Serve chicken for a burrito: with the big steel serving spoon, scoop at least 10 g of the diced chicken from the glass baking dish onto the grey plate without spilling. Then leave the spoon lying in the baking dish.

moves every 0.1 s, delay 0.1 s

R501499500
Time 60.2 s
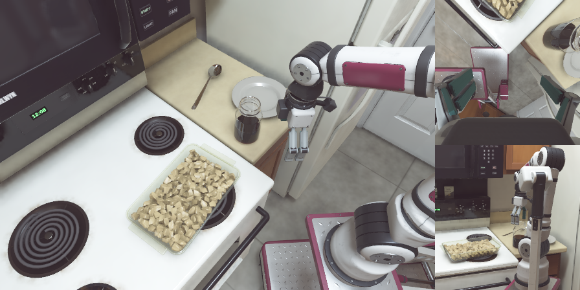C554 R546656368500600500495500600120e605565310

R501498500
Re502506498
Re503512497
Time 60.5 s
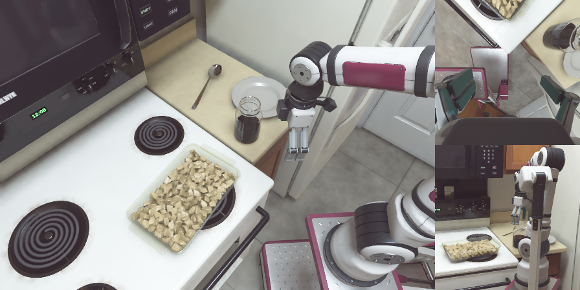C554 R546656368500600500495501600120e605565310

Re504517496
Re504519496
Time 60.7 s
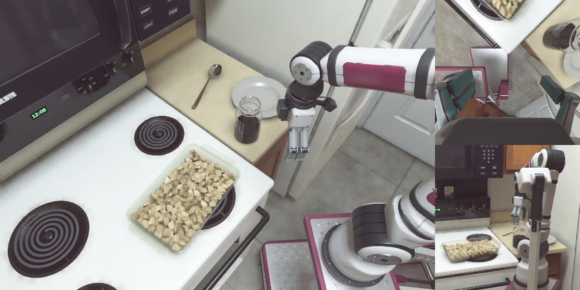C554 R546656368500600500495500600120e605568310

Re503520496
Re502519496
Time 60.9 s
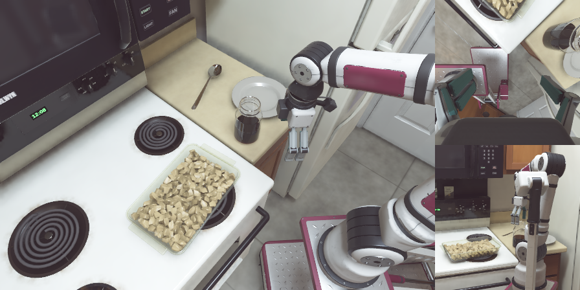C554 R546656368500600500495500600120e606572309

R501499500e500516496
Re499512498
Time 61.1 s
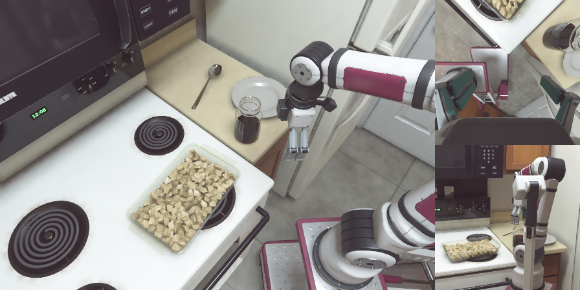C554 R546656368500600500495500600120e607576308

hold
hold
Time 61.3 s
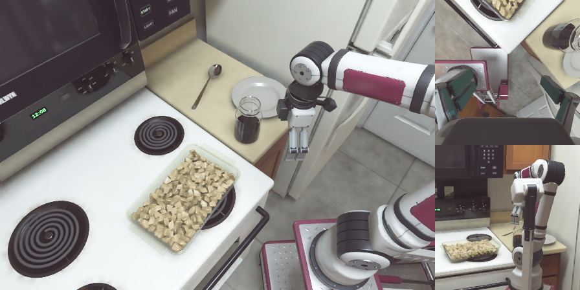C554 R546656368500600500495501600120e607579307

hold
R500500500
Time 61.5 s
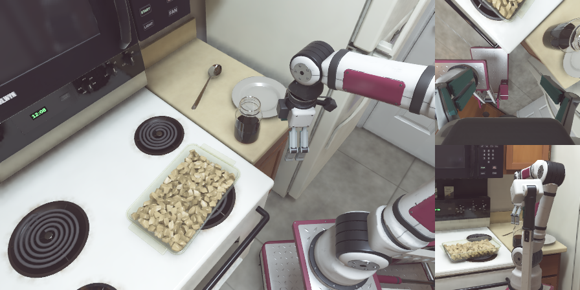C554 R546656368500600499495501600120e607579307

hold
hold
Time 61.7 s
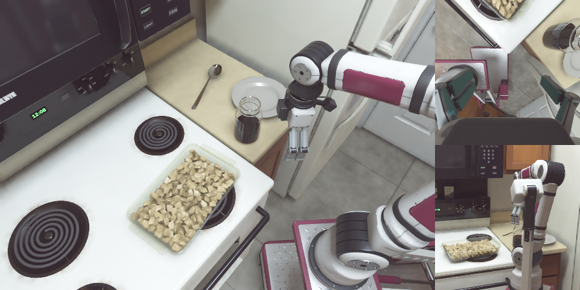C554 R546656368500600499495501600120e607579307

R495497510501498500495
R489495522501496499485
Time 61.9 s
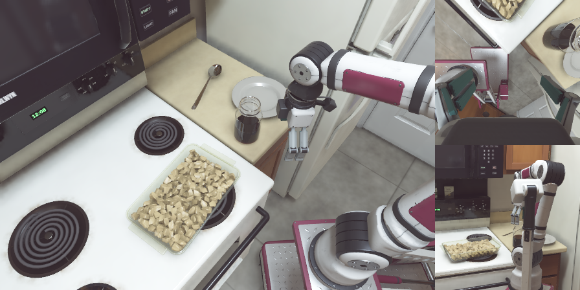C554 R546656368500600499495501600120e607579307

R483494534501494498500
R480493542502493498486
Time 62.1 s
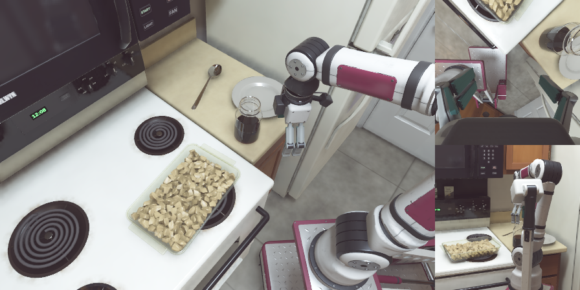C554 R543655375502600500491500600105e596577311

R479493546503492499500
R479494547503491499488
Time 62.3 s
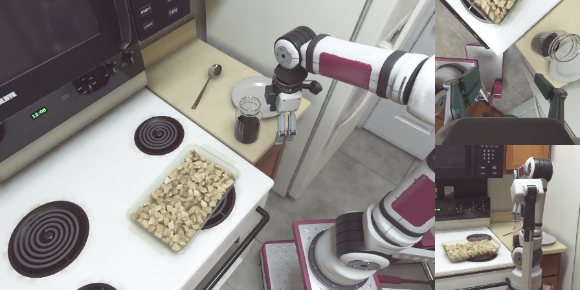C554 R538653385503600502485499599095e583577314

R480495547504490500500
R480496548504489500488
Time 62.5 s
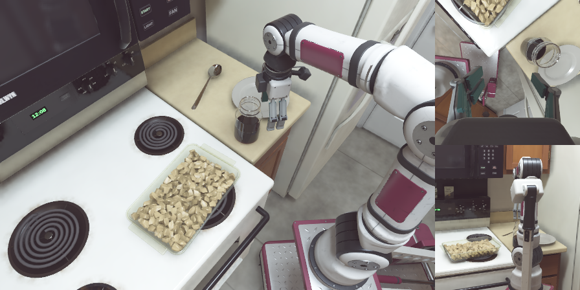C554 R535653392504600503480498598086e577577316

R482497548504488500500
R481499548505488500487
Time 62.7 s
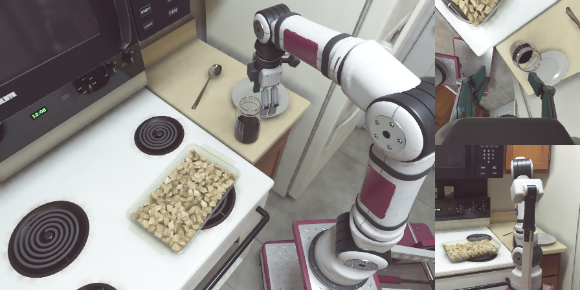C554 R529652405504600506470495595074e560581323

R481502548505487501500
R481504547504487501487
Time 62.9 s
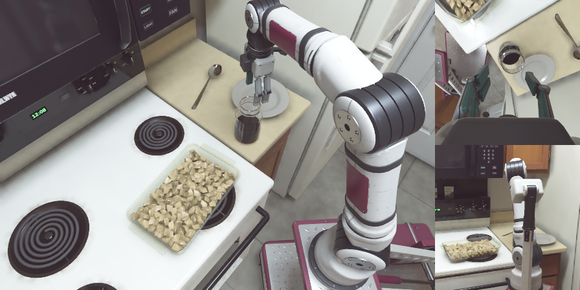C554 R525652416503600509461493592062e553585329

R482507548505486501500
R482511546505486501488
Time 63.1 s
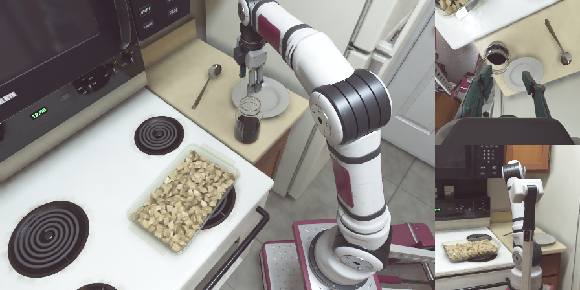C554 R521654426502599512452491587051e547589337

R482514545505486501500
R481517544505486500489
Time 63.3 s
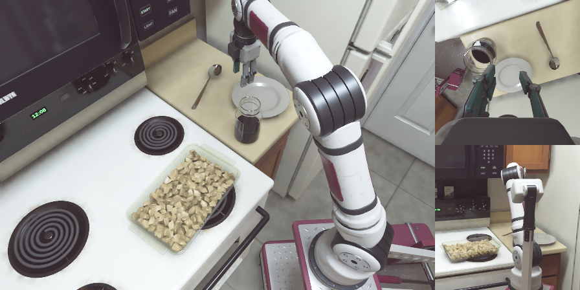C554 R517657436500599515443488581040e543594345

R481520543505486500500
R481523540504486500494
